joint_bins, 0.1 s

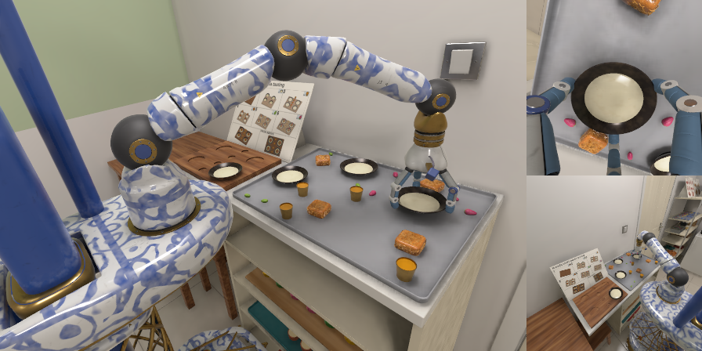R joints 18 64 -33 60 34 64 -140, 569 -342 42, 2 -1 -100, 0 100 -1, 113, tips 0 -68 147, 56 32 146, -53 30 147. Torso joints 586. Base. Camera -90 -569 460, 54 70 -46, 75 -65 -11

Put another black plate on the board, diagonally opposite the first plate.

116 118 124 145 130 124 129 176 128 128 128 128 128 128 128 128 128 128 128 128 128
